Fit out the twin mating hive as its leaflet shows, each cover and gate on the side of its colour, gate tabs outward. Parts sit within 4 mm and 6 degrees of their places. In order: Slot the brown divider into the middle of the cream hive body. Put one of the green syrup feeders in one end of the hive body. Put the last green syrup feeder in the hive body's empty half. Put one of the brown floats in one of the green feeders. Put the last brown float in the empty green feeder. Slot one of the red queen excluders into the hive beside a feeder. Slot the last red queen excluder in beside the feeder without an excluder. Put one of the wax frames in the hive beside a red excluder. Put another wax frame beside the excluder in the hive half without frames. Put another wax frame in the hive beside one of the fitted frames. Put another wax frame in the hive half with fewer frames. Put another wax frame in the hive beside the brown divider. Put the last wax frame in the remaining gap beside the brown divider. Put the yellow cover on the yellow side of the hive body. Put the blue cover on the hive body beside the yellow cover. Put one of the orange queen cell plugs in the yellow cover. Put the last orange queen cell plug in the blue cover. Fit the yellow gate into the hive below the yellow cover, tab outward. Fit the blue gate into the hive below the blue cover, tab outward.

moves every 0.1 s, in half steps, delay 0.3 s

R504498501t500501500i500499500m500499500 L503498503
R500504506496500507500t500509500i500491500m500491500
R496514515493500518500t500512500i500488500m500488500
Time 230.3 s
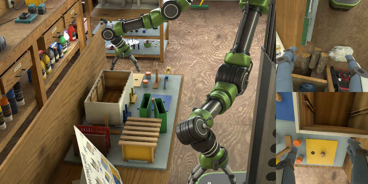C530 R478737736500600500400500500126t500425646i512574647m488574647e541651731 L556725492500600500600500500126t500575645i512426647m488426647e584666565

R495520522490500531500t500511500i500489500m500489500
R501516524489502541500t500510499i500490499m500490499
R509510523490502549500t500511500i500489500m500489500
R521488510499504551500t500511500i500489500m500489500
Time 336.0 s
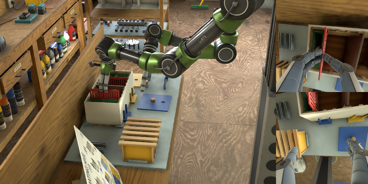C530 R504717658484598488515515598126t500425646i512574647m488574647e600686674 L456726658482598488515514598000t500508644i512493646m488492646e536663599

L504518498
L504512498
hold
hold
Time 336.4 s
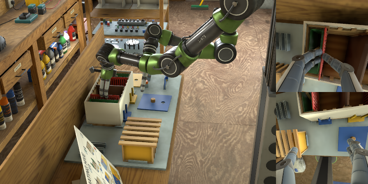C530 R504717658484598488515515598126t500425646i512574647m488574647e600686674 L456731658482598488515514598000t500508644i512493646m488492646e535663600

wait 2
R500504484t500504500i500496500m500496500 Lt500491496i500508497m500509496
R499508467t500512500i500488500m500488500 Lt500497499i500503499m500503499
R498516446m500488500 Lt500501500i500499500m500499500
R497520429t500511499i500490499m500489499 L501496498t500502500i500498500m500498500
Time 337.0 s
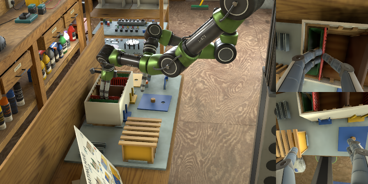C530 R504717658484598488515515598126t500425646i512574647m488574647e600686674 L456732658482598489515514598000t500508644i512493646m488493646e535663599

R499526415t500511499i500490499m500489499 L501480496t500503500i500497500m500496500
R497528408t500511500i500489500m500488500 L503462490t500503500i500496500m500496500
R496530405t500512500i500488500m500487500 L509456458506500500500i500496500m500496500
R495528404t500512497i500488498m500487495 L516462422510502498500t500502500i500496500
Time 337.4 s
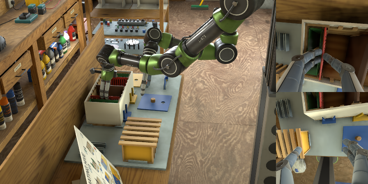C530 R504720648484598488515515598103t500439646i512560647m488559646e600686673 L456732658482598488515514598003t500511645i512491646m488491646e535663599

R498528409t500512493i500488494m500488491 L523474389513502498500t500502500
R497524416t500513487i500487487m500486485 L526478373514502496500m500498500
R499520433t500513487i500488486m500488489 L527482366514502496500
R499514452t500512491i500489490m500489493 L527482366514502496500
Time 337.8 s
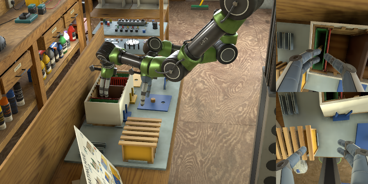C530 R503725632484598488515514598072t500454644i512545646m488542644e598686672 L458725650482598492516511598010t500514645i512487646m488487646e541670591

Rt500511496i500490496m500490498 L527484369514502496500
R502502491t500509499i500490499m500489500 L527484369512502495500
Ri500495500m500495500 L527484369514502493500
R503498500498500499500t500506500i500495500m500495500 L527484369515502494500
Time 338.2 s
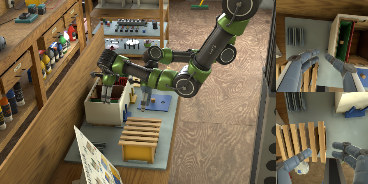C530 R502729620484598488515514598041t500470630i512529631m488527631e596686670 L463722627484599502517501598012t500515645i512486646m488486646e550678577

Rt500502499i500499499m500499499 L528486371514502496500
Rt500504497i500496498m500496498 L526486380512502495500
Rt500502499i500499499m500499499 L520488402510502495500
Rt500505498i500497499m500497499 L517490428508502496500
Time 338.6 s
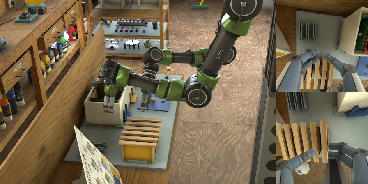C530 R502729620484598487515515598025t500479630i512522631m488520631e596686670 L468719604487598511518491598012t500515645i512486646m488485646e557681568

Rt500506498i500496499m500496499 L509494458
Rt500499501i500498501m500500501
Rt500497502m500502501
hold
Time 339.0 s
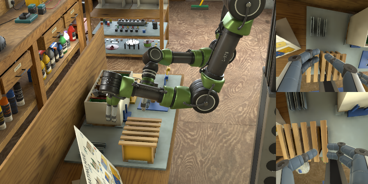C530 R502729619484598487515515598018t500483628i512519629m488517630e596686670 L471717588489598518519484597012t500515645i512486646m488485646e559682563

hold
hold
hold
R503500503
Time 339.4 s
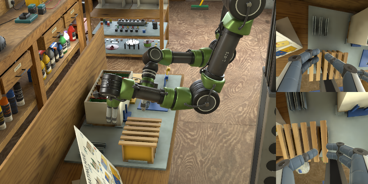C530 R502729620484598487515515598020t500481629i512518630m488518630e596686670 L471717587489598518519484597012t500515645i512486646m488485646e559682563

hold
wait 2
Lt500501501i500499501m500500501
Lt500509503i500491503m500492503
Lt500525505i500472505m500475505
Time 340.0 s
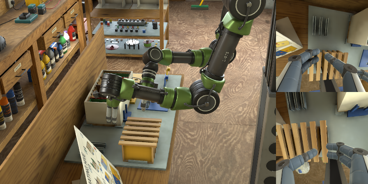C530 R502729620484598487515515598020t500481629i512518630m488518630e596686670 L471717587489598518519484597013t500515645i512486646m488485646e559682563

Lt500546503i500460503m500455503
Lt500548498i500451497m500453499
Li500464495m500464495
Lt500518495
hold
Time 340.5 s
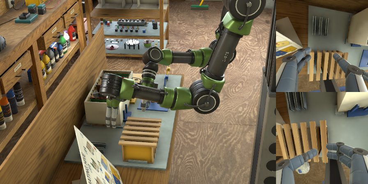C530 R502729620484598487515515598020t500481629i512518630m488518630e596686670 L471717587489598518519484597093t500557650i512447651m488445652e559682563

hold
R502516501
R503534503 Lm500499500
R502554504499500502500
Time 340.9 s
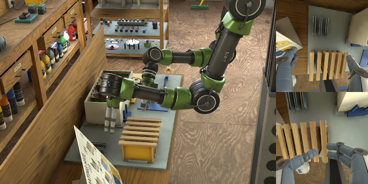C530 R502729620484598487515515598020t500481629i512518630m488518630e596686670 L471717587489598518519484597126t500574646i512427647m488427647e559682563

R502562504
R503556503
R503542503
R503524500
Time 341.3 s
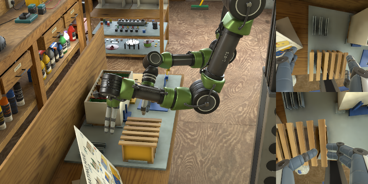C530 R502737620484598487515516598020t500481629i512518630m488518630e596686671 L471717587489598518519484597126t500575645i512427647m488426647e559682563

hold
hold
hold
Rt500504500i500496500m500496500 L514504496t500496500i500504500m500504500
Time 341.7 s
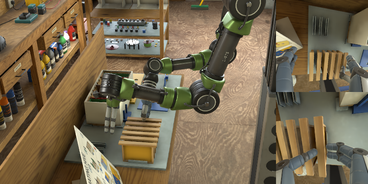C530 R502743620484598487515516598020t500481629i512518630m488518630e596686671 L471717587489598518519484597126t500575645i512427647m488426647e559682563

R503500500t500505500i500495500m500495500 L526510488t500488500i500512500m500512500
R503500500500502500500i500495500 L544520479t500488500
Rt500501500i500499500m500500499 L557528473t500489499i500511499m500510499
Rt500504497i500498498m500498498 L568534466t500489499i500511499m500510499
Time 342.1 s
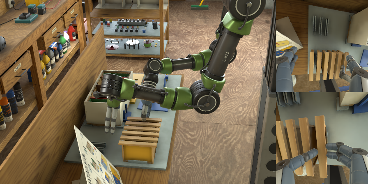C530 R502743620484598487515516598016t500483630i512516631m488516631e596686671 L473718586489598518519484597121t500570646i512432647m488432647e560683563

Rt500505497i500497498m500497498 L574538463497500500500t500488500i500511500m500511500
Rt500503498i500498499m500498500 L572536464t500487500i500512500m500512500
R503498500i500498499 L566532469t500487496i500513496m500512498
R502486501i500498499m500498499 L552526476t500488491i500512492m500512494
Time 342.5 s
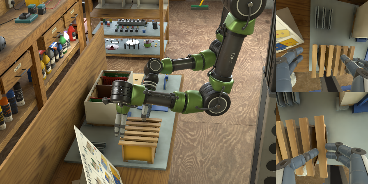C530 R502743620484598487516516598013t500485628i512515630m488515630e597686671 L484724580489598518519485597091t500555645i512446646m488445646e571685563

R502466501t500502500m500498499 L537518484t500486485i500513486m500513488
R502440501m500498499 L521510491t500488488i500512488m500512486
R502418501t500503499i500498500 Lt500489492i500511492m500511490
R502398501t500504498i500497499m500497499 Lt500490497i500510497m500510495
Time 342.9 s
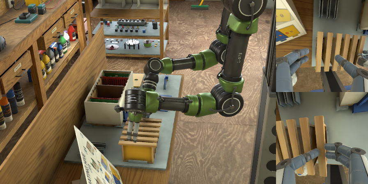C530 R502741620484598487516516598011t500486628i512514630m488514630e597686671 L493729575489598517520485597058t500538637i512463639m488462641e581686564

R500382503t500505498i500496499 L503498500t500489499i500510499m500510499
R496378517t500505497i500495498 Lt500495500i500505500m500505500
R490384536t500506497m500496499 Lt500495500i500505500m500505500
R477406564500500500500i500494497 Lt500499500i500501500m500501500
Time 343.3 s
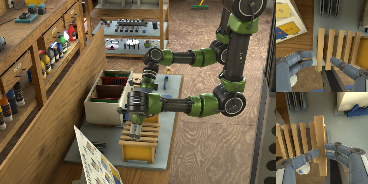C530 R502724620483598487516516598011t500486628i512514630m488514630e596686670 L494729575489598517519485597031t500524629i512476631m488475631e582686564

R468432591500500503500t500507496m500495498 Lt500497499i500502499m500503499
R459460610t500508496i500493497 Lt500499500i500502500m500503500
R457478618500500503500 Lt500498499i500502499m500502499
R455488622500500503500 Lt500495498i500504499m500504499
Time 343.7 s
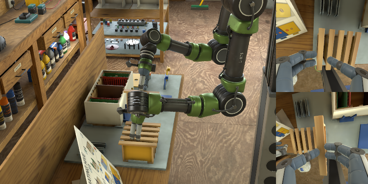C530 R498707630483598487515516597010t500486629i512513630m488514630e590685670 L494729575489598517519485597024t500520629i512480631m488479631e582686564

R455490622500500503500 Lt500499500i500501500m500501500
R456490620500500503500 Lt500498499i500502499m500502499
R457490621500500503500 Lt500503502i500499501m500500501
R456490620500500503500
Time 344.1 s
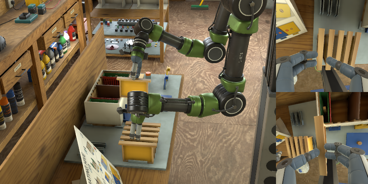C530 R490704651481597486515517597010t500486629i512513631m488514630e584684674 L494729575489598517519485597017t500517628i512483630m488482630e582686564

R456490620499500504500 Lt500502501
R456490620
R456490620500500503500
R456490620500500503500
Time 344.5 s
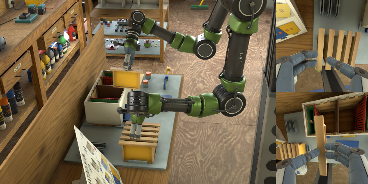C530 R481702672479597485515518597010t500486629i512513631m488514630e575681680 L494729575489598517519485597020t500519629i512482631m488482631e582686564

R456492620500500503500
R459496617500500503500
R463504605500500503500
R474520575t500508494i500493496m500496499
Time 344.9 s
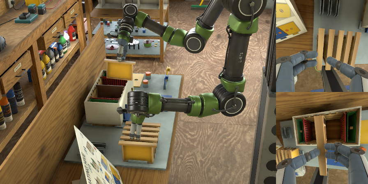C530 R473701694478596484514519597010t500486629i512513631m488514630e565676689 L494729575489598517519486597020t500519629i512482631m488482631e582686564

R486532541
R497528516
hold
hold
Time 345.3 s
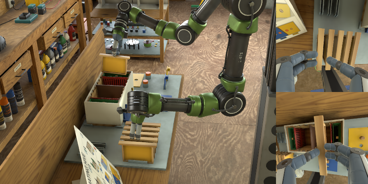C530 R467704709477596484514520597010t500486628i512514631m488514630e559671697 L494729575489598517519486597020t500519629i512482631m488482631e582686564

R503498497502500501500
hold
hold
hold
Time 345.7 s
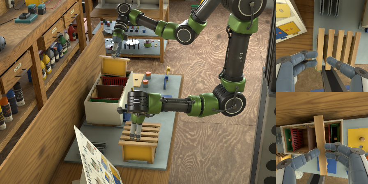C530 R467706709477596484514519597010t500486628i512514631m488514631e559671697 L495729575489598517519486597020t500519629i512482631m488482631e582686564

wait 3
R501498498
hold
R501498498
hold
hold
R501500496512502495500 L501516498
R500504494521504491500 L501534498502500501500
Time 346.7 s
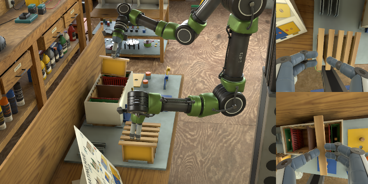C530 R467706709476596485514519597010t500486628i512514631m488514631e559671697 L494729575489598517519486597020t500519629i512482631m488482631e582686564

R499514492521504491500 L501554498
R501526496 L501562498503500500500
R503544497 L501556498
R502558501 L501542498
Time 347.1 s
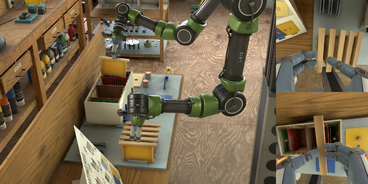C530 R466707709480598493516510598010t500486628i512514631m488514631e558671695 L494734575489598517520485597020t500519629i512482631m488482631e582686564

R494566500498500499500 L503524500
R487566502498500496500t500508496i500492495
R489562501
R494556500
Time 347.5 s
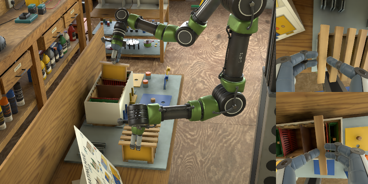C530 R466717708481598495516508598010t500486628i512514631m488514631e559671694 L494743575489598518520484597020t500519629i512482631m488482631e582686564

R501548498 L501498498
R504538498
R506526500
R508516499
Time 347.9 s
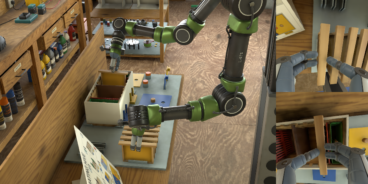C530 R464728708483598494516508598010t500486629i512514631m488514631e556670695 L494743575489598518520484597020t500519629i512482631m488482631e582686564

R507508501500500497500
R506506500500500494500
R503504500498500493500
R501502498498500493500
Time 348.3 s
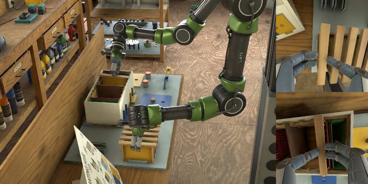C530 R465732708483598494516508598010t500486629i512514631m488514631e557670695 L494743575489598518520484597020t500519629i512482631m488482631e582686564

R501500498
hold
hold
hold
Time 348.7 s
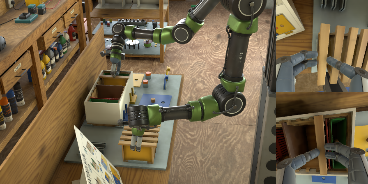C530 R465733709487599494517509598010t500486629i512514631m488514631e554668696 L494743575489598518520484597020t500519629i512482631m488482631e582686564

Rt500504498i500496498m500498500 Lt500495500i500505500m500505500
R500500500t500500499i500499500m500499500
R500500500487498502500t500498500i500502500m500502500 Li500505500m500505500
R498500499476496506500t500497500i500503500m500503500 L501500498500498500500t500499500i500501500m500501500
R498500499478498505500t500496500i500504500m500504500 Lt500497498i500502498m500503498
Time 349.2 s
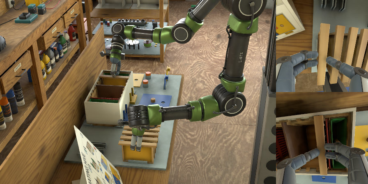C530 R465733708487599493517509598011t500486629i512513631m488514631e554668696 L494743575489598518520484597014t500516629i512485631m488485631e582686564

R498500493i500503500
R501500490t500498501i500502500 Lt500496498i500503498m500503498
R501498490 L501498498m500503499
R501496490 L503484497t500496499
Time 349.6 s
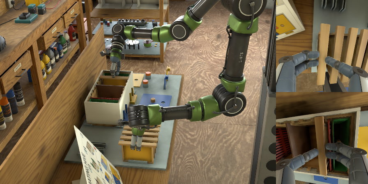C530 R464733708485597482515520597018t500482628i512517631m488517631e552666699 L494743575489598518519484597011t500515628i512487630m488486631e582686564

R501496490 L504464498500500503500i500503499m500504498
R502494494 L503436500501500508500t500495498i500504499
R504492498 L504416501501500511500t500495497m500505498
R504482501 L502394507501500511500t500494496i500505498
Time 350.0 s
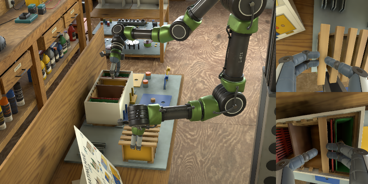C530 R464733706485597482515520597019t500481630i512518631m488518631e552666698 L494741575489598518519484597010t500514629i512487630m488487631e582686564

R504474501 L497384516t500493496m500505498
R505464497 L482394545t500492495i500506497
R510462485 L469416576m500506497
R524466460 L460444603500500497500
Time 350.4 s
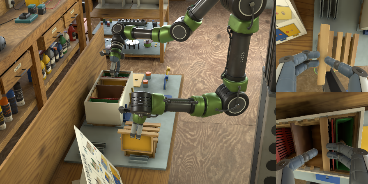C530 R464730706485597482515520597019t500481630i512518631m488518631e553667698 L494723576483597518520485597010t500514629i512487630m488487630e584686564

R538476433502500501500 L454464616498500493500
R551484412 L453474620
R557484404502500501500 L453476620
R558484400 L453476620500500500500
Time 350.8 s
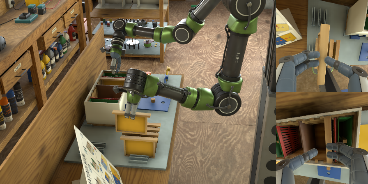C530 R467725701485597482515520597019t500481630i512518631m488518631e558671694 L487712592484597517519486597010t500514629i512487630m488487630e575686565

R558484400503500500500 L452478622
R558486400 L452478622500500503500
R557486402 L452478622500500506500
R557486402500500500500 L452478622
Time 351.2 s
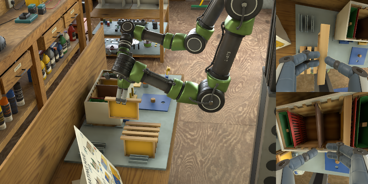C530 R477722683484597484515518597019t500481630i512518631m488518631e571679684 L478708613486598516519487597010t500514629i512487630m488487630e563683570

R558484400 L452478622500500506500
R560484401502500501500 L452478622
R560484401 L453480620499500504500
R556486406 L454484616499500504500
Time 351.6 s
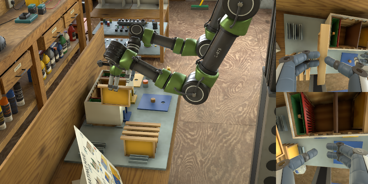C530 R487720666485598485515517597019t500481630i512518631m488518631e583684677 L469704635484598516520488597010t500514629i512487630m488487630e551678579

R551488412500500500500 L456492607
R541490430 L468512578502500504500
R531492448 L481530544
R519494471500500500500 L493530515
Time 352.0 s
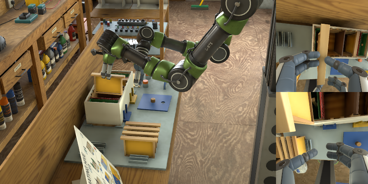C530 R497717649484598487516516597019t500481630i512518631m488518631e593686674 L461701656483597515520489597010t500514629i512487630m488487630e540670590

L499516502
hold
hold
R501500498
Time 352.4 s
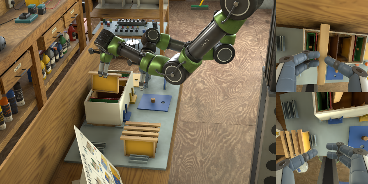C530 R501716643484598487516515598019t500481630i512518631m488518631e597686673 L458706662482597515520489597010t500514629i512487630m488487630e538668593

L501502498
L503518497503500500500
L504538495507502501500
L504556495t500491494m500505498
L501564496
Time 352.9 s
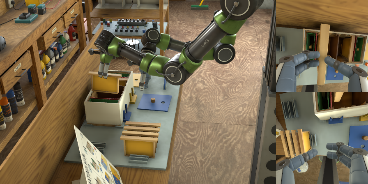C530 R501717643484598487516516598019t500481630i512518631m488518631e597686673 L458706662481597516520488597010t500514629i512487630m488487630e539668593

L493566499501500498500
L489566501500500497500
L487562502500500497500
L494558500
